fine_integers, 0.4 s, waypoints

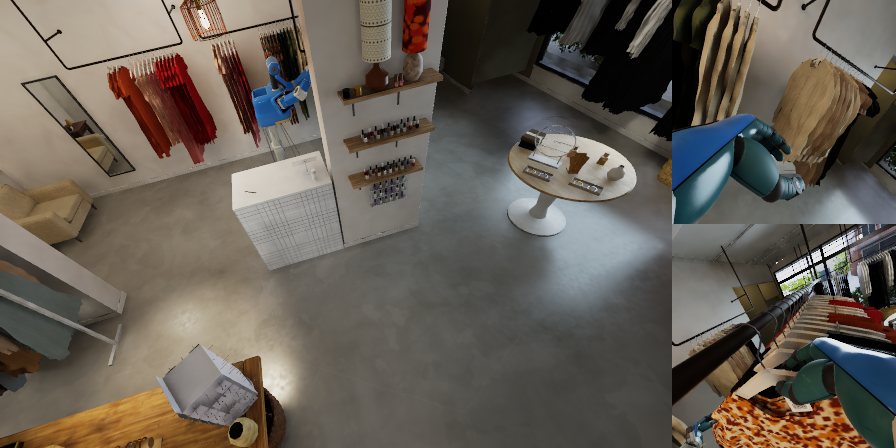R 580 -159 1822, -2 91 -42, 100 1 0, 7, tips 15 52 121, 22 74 125, 5 76 125. L 647 402 1528, 91 2 -42, 2 -100 0, 37, tips 15 -21 124, 22 -73 126, 4 -73 125. Base. Camera 61 -3013 2783, 7 65 -75, 96 -25 -13
58006,-15905,182199,-15092,-15272,-9591,734,1493,5249,12070,2174,7377,12522,473,7589,12495,64680,40165,152791,-26370,-169,-16859,3728,1549,-2054,12435,2159,-7279,12563,425,-7285,12518,0,0,0

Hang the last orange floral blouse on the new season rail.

57929,-16108,184361,-15079,-15287,-9611,0,1912,7450,10790,2068,5216,11894,373,6589,12195,64662,40209,152791,-26368,-171,-16868,3728,1549,-2054,12435,2159,-7279,12563,425,-7284,12518,46,3,-1
